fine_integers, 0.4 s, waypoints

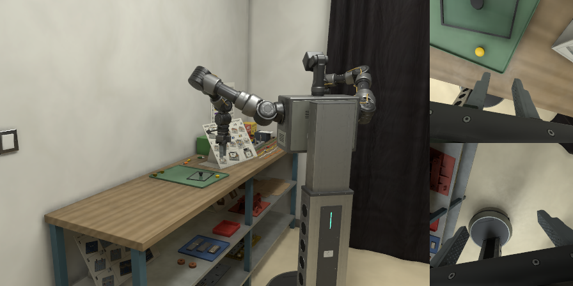R 569 -275 255, 0 0 -100, 0 -100 0, 110. L 328 429 127, 0 0 -100, 86 -51 0, 36. Base. Camera -1636 747 612, 97 -13 -20, -14 -99 0
56879,-27482,25527,-31402,2,25,11000,32805,42917,12701,27267,15601,-16,3588,0,0,0

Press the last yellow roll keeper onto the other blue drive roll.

56795,-27352,25614,-31417,-4,14,11000,28516,46653,5436,26128,17500,-2,3588,-9,1,6
